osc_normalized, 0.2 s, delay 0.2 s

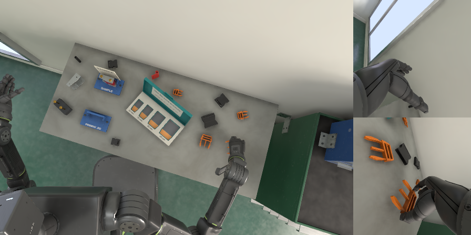R 271 -610 891, 5 -43 -90, 99 12 0, 38, tips 12 4 105, 13 73 105, 5 38 53, -8 35 47, -18 35 43. L 494 262 1063, 79 -62 -2, -59 -76 28, 81, tips 13 10 103, 18 -89 104, 3 -89 105, -11 -90 102, -24 -88 86. Base. Camera 239 -324 1911, 15 -2 -99, 0 -100 2

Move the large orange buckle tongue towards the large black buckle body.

[0.036, 0.015, -0.003, 0.004, 0.003, -0.217, 0.42, 0.000, 0.000, 0.000, 0.000, 0.000, 0.000, 0.000, 0.000, 0.000, 0.000, 0.000, 0.000, 0.000, 0.000, 0.000, 0.000, 0.000, 0.000, 0.000, 0.000, 0.000, -1.00, 0.000, 0.000, 0.000, 0.000, 0.000, 0.000, 0.000, 0.000, 0.000, 0.000, 0.000, 0.000, 0.000, 0.000, 0.000, 0.000, 0.000, 0.000]
